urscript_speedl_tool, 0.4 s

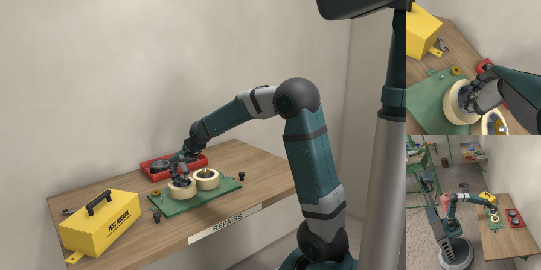R -115 513 963, 0 100 0, -68 0 73, 25, tips 15 25 124, 24 64 125, 6 66 125. Base. Camera 1434, -2 34 94, 100 7 0

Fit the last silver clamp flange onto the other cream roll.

speedl(in_tool([0.000, 0.000, -0.037, 0.00, 0.00, 0.00]), a=5)
rq_move(171)
set_thumb([-0.001, -0.004, 0.000])
set_index([0.000, 0.013, 0.000])
set_middle([0.000, 0.007, 0.000])
set_base([0.000, 0.000, 0.000])
